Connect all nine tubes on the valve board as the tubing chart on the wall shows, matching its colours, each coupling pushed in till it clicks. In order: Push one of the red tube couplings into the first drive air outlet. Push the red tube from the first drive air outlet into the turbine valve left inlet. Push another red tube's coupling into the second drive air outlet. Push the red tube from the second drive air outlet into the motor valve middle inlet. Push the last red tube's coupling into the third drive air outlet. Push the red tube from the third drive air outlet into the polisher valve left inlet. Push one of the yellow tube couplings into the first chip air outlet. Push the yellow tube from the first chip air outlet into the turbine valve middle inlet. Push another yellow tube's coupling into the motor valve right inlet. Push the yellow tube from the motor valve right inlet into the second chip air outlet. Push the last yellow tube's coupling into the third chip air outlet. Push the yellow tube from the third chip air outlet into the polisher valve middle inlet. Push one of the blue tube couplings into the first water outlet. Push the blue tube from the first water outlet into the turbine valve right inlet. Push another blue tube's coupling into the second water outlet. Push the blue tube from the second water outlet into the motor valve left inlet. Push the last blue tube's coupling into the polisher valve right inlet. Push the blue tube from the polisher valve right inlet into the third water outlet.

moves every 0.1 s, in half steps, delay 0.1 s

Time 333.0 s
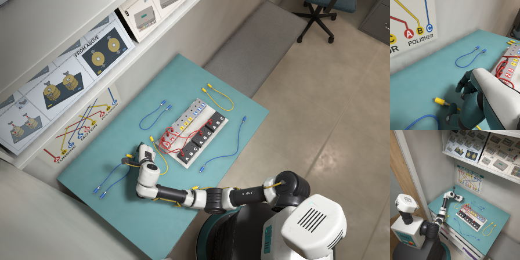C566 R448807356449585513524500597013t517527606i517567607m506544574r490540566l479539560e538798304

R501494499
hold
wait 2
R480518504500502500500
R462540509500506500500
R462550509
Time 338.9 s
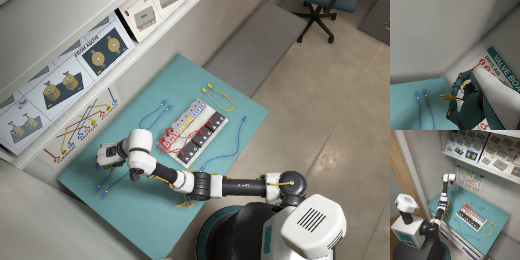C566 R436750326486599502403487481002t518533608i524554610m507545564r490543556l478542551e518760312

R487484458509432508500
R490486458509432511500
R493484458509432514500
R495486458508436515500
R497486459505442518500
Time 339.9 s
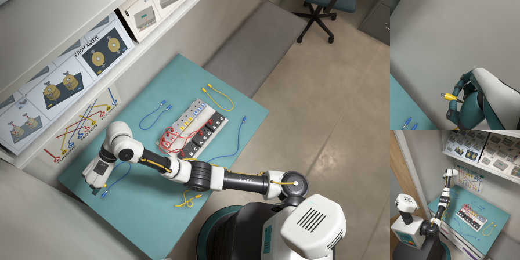C566 R430744308467594493464481408002t519533607i520554609m507545563r490543556l478542551e516744317

Rm500499502r500499502
Rm500499503l501499502
Rr500499502
hold
R504498496
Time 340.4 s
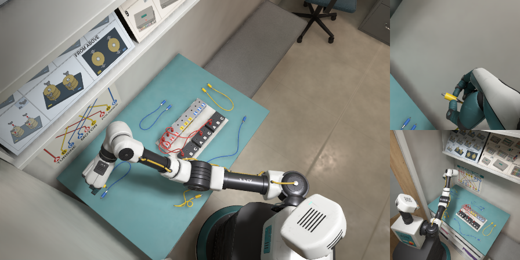C566 R430744308467594493465481408001t519533607i519555610m507544565r490542558l479541553e516744317

hold
hold
hold
B500500499
B500500490
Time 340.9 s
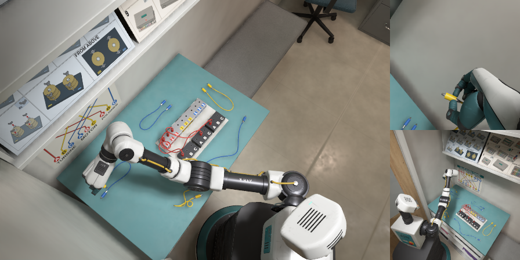C566 R430744308467594493465481408001t519533607i519555610m507544566r490542559l479541553e516745316

B501500473
B501500456
B501501446
B501501445
B501500453
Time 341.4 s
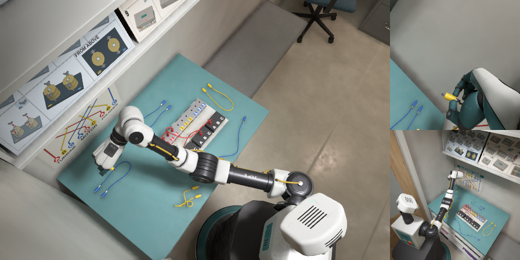C566 R437744328466594497454481413001t519533607i519555610m507544566r490542559l479541553e523745326

B501500467
B501500485
hold
hold
hold
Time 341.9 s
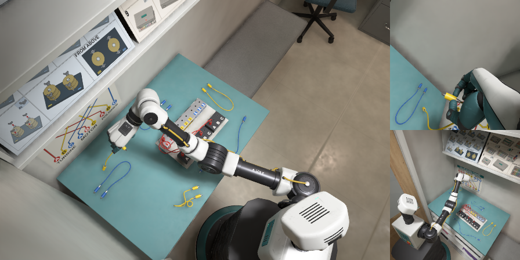C566 R444744344466594501446481418001t519533607i519555610m507544566r490542559l479541553e529744333

hold
hold
hold
hold
hold
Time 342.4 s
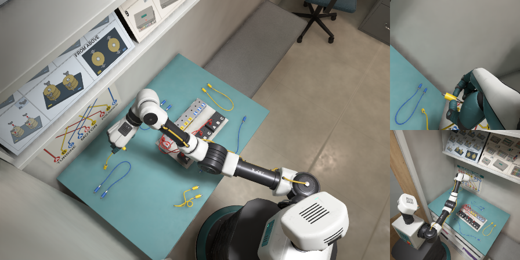C566 R444744344466594501446481418001t519533607i519555610m507544566r490542559l479541553e529745333

hold
R502496501492504498500
R500496507481510493500
R500496516467518490500
R503494523457522487500
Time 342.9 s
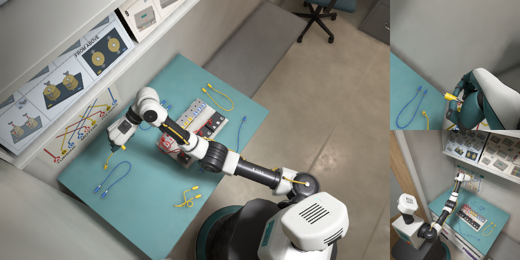C566 R444744344469595494442476423001t519533607i519555610m507544566r490542559l479541553e530744335

R504490530449526484500
R505484535447526483500
R508480539451524485500
R513478542456522488500
R519482550468518491500
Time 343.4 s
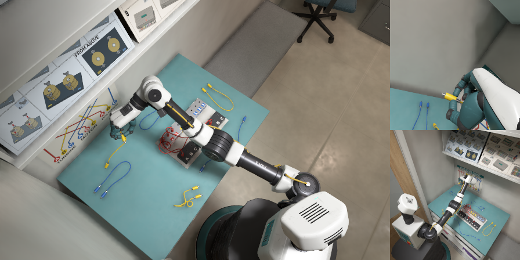C566 R445741352477589460423458451001t519533607i519555610m507544566r490542559l479541553e534740344

R525490556481514493500
R527508550501506494500
R526530538520496493500
R527554529538488490500
R532574525548484481500
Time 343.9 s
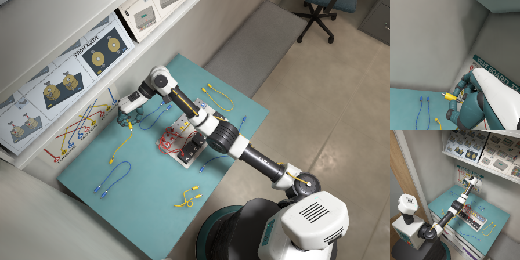C566 R450744365480589459418462457001t519533607i519555610m507544566r490542559l479541553e538736351

R541590526553480473500t500503497m500500501
R547592527555476469500t500504497m499500500
R556590535554472467500t500505497i501493496m500500499r499501499l500500499e491464476
R564586541552470466500t500505496i501492495m500501498r499501498l500501499e492464482
R569576556548464472500t500506496m500501498l500501498e495484493
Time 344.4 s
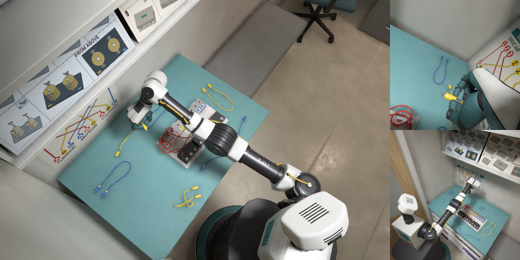C566 R461767375507600500425505434001t519533607i519555610m506544565r490542558l479541553e536732347

R565568575541458485500i502491495m500501498e503542511
R551560592530456508500r500500499l500500499e511586537
R534544601516458532500t500505497i501492496
R520522590503466550500t500506496i501491495
R516514572494472559500t500505497i501492496r500501499
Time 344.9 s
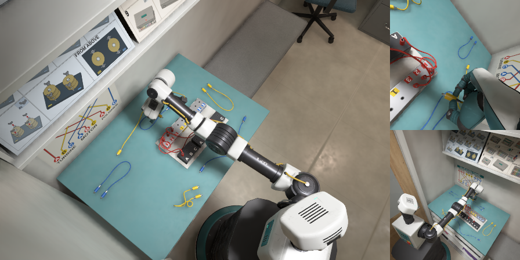C566 R472782398496596528450522416002t519533607i518555610m507545563r490543556l478542551e538742352

R515502550487478562500t501506496
R520494533483480562500t500506496i502491495
R532488512485476563500
R546486497488470560500
R556490479500464556500
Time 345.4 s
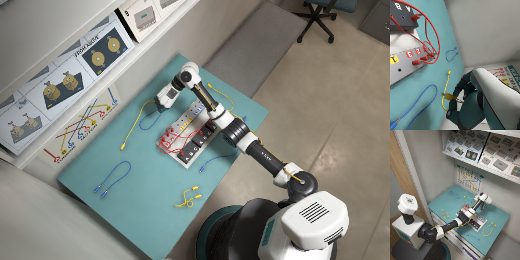C566 R475782408444582512465490407002t519533607i519555610m507545563r490543556l478542551e555762367

R560500468510460550500
R560520456514458543500
R556536451512458535500
R547542455507466525500
R537538464502474517500
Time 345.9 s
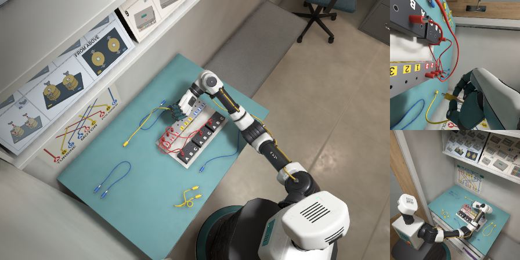C566 R489786399417556494502493400002t519533607i519555610m507545563r490543556l478542551e579779375

R523522476499484509500
Rt500505496i501492495
Rt500503498i500494497
Rt500502498m500499501r500499502l501500501
Rm500499502l501499502
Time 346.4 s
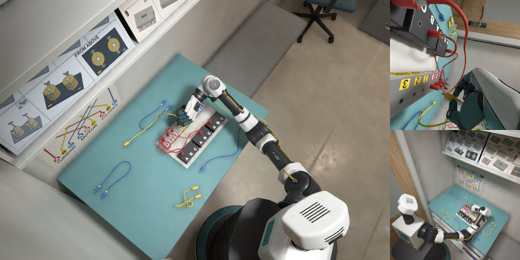C566 R492790395415551486512493401002t519533607i518555610m507545563r490543556l478542551e586782375

Rm500499503r500499503
Rl500499502
R501496498
hold
hold
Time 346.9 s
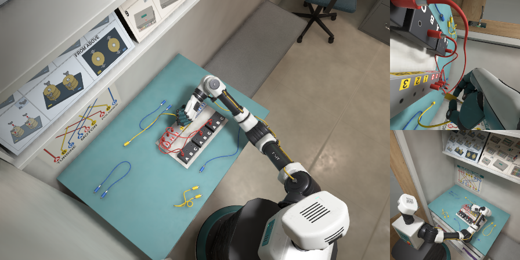C566 R492790395415552486512493401001t519533607i518555610m507544566r490542559l478540554e585782375

hold
hold
hold
hold
hold
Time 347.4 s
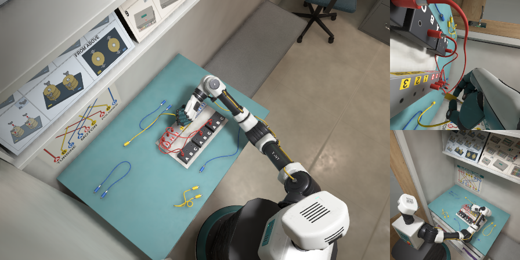C566 R492790395415552486512493401001t519533607i518555610m507544566r490542559l478540554e585782375

hold
hold
hold
hold
hold
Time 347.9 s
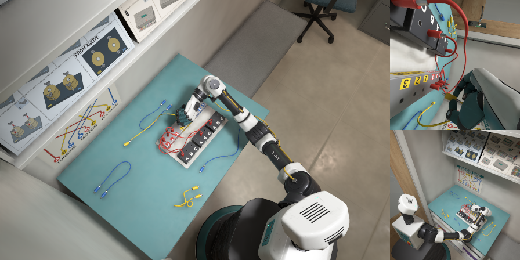C566 R492790395415552486512493401001t519533607i518555610m507544566r490542559l478540554e585782375

R501488498502500489500
R501480498503500479500
R499476497503500471500
R500478496503500471500
R500484496502500480500
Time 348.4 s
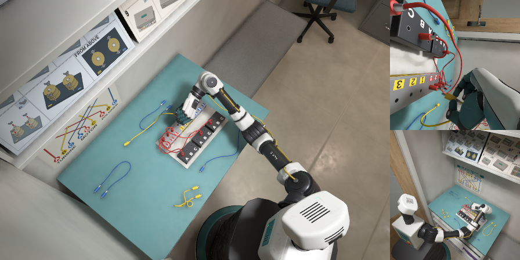C566 R492787395424563487511493401001t519533607i518555610m507544566r490542559l478540554e580779375

hold
hold
hold
hold
R500508496505500512500
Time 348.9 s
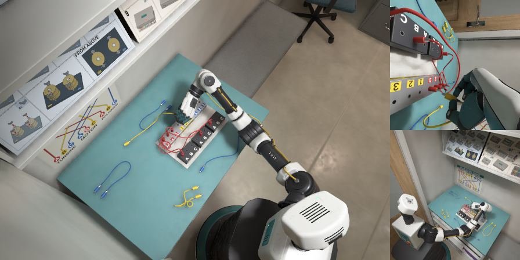C566 R493787395428568487511493401001t519533607i518555610m507544566r490542559l478540554e576778374

R501518494508498523500
R503526495509498528500t499503498m500500501
R504524498508498530500t499502498
R503526495508498530500
R503526495506498529500
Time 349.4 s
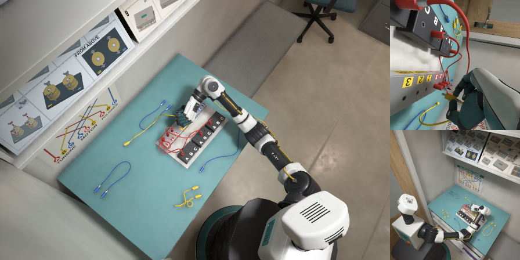C566 R492792395416553490512501401001t519533607i518555610m507544567r490542559l478540554e584783374

R502528497505500519500
R502528497502500508500
R499518497
hold
R502498497
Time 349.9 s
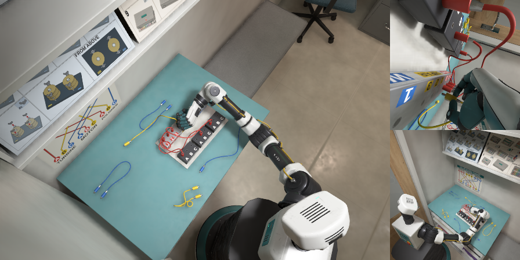C566 R492798395410544491512505401001t519533607i518555610m507544567r490542559l478540554e590787374

hold
hold
R502498497
R501502494
R501504494
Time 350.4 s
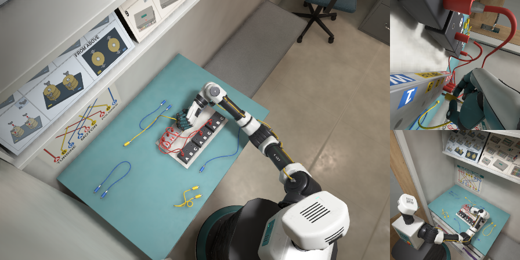C566 R492798395411544491512505401001t519533607i518555610m507544567r490542559l478540554e590787373

R500504496
R501504498
R503504499
R507504500
R509502501
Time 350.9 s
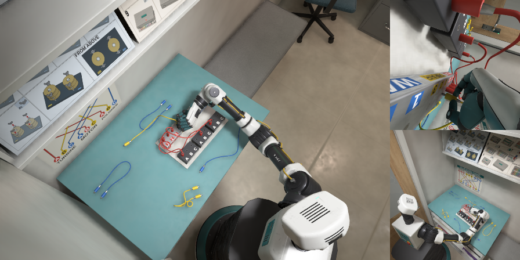C566 R492800395411544491512505401001t519533607i518555610m507544567r490542559l478540554e590787373

hold
R504500500t499503497i501493496
Rm500500499r500500499l501501499
Rt500504497i502492495m500500498r500500498
Rt500505497i502491495m500500497r500501498l500501498
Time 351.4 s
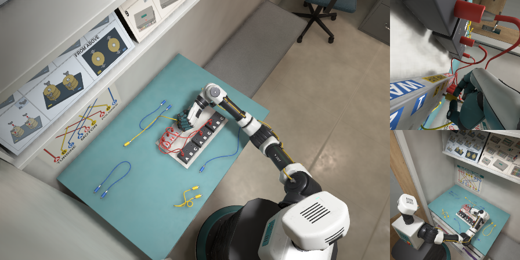C566 R493801395410544491512505401001t518533607i518555610m507544566r490542559l478541553e591787373

Rt501511494i503485491m500500499r500500499l500500499
R504500500t502520487i505478483
Rt503525482i506474477
R503502502m500501499r500501499
R502506504t503526482i507473477l500501499
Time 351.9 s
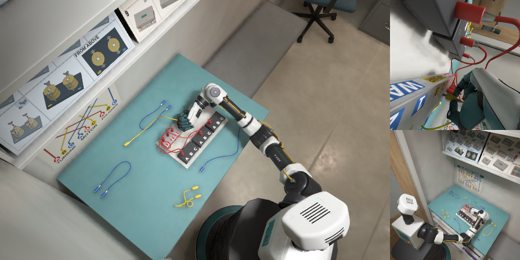C566 R493801395410544491512505401001t518534607i518555610m507544565r490542557l478541552e591787373

R502510504m500501498
R501514505i507472476r500500499
R501518505
R502522508
R504522509
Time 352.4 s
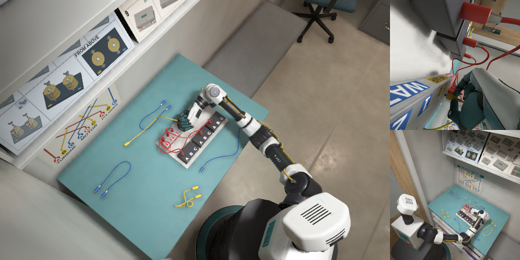C566 R493802395410543491513505401001t517535607i518556610m507545563r490543556l478542551e591787373

R504522509
R504520509
R502514508
R499514506
R497514505
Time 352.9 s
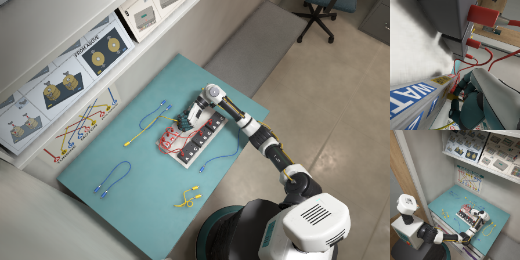C566 R493803396410543490513505401000t516536606i518557610m507545563r490543556l478542551e590787373

R498514503
R500514504
hold
hold
R501506505t503513492i504483489
R501498505t500501500i500499500
